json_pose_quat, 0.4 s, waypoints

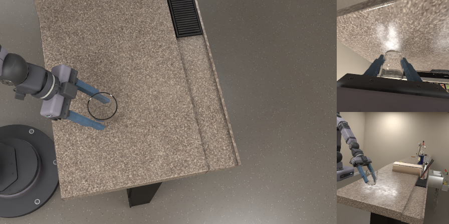R 474 -150 1118, 66 -24 -71, 34 94 0, 68. Camera 460 -510 2146, 18 30 -94, 97 -21 12
{"arm": {"position": [0.474, -0.150, 1.118], "rotation": [0.373, 0.158, 0.912, -0.066], "gripper": 0.068}}

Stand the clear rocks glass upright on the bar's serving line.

{"arm": {"position": [0.461, -0.144, 1.100], "gripper": 0.058}}
